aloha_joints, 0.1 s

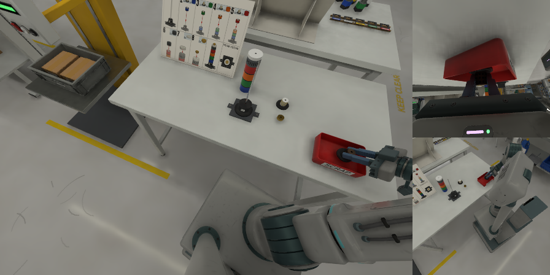R joints 45 29 4 118 47 68 33, 437 -133 823, 24 73 -64, -95 31 0, 23. Torso joints 372. Base. Head 33 63. Camera -23 184 1363, 38 25 -89, 54 -84 0
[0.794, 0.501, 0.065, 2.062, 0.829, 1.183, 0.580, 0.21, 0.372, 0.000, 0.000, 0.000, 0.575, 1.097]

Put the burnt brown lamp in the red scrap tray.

[0.793, 0.528, 0.066, 2.071, 0.839, 1.153, 0.552, 0.16, 0.372, 0.000, 0.000, 0.000, 0.575, 1.097]
